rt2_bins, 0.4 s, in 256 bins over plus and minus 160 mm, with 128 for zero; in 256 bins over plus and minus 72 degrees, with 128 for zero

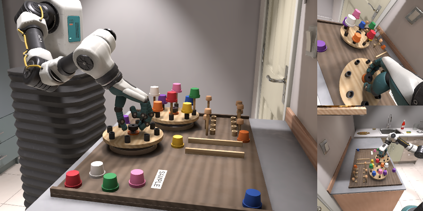R 564 -435 70, 0 0 -100, 76 65 0, 31, tips 15 24 124, 24 70 125, 6 70 125, -10 40 66, -21 39 60. Base. Camera 931 -1172 350, -35 90 -26, 93 37 0

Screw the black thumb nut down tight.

0 129 128 128 129 127 167 196 129 130 128 128 126 128 128 125 128 128 128 128 128 128 128 128 128 128
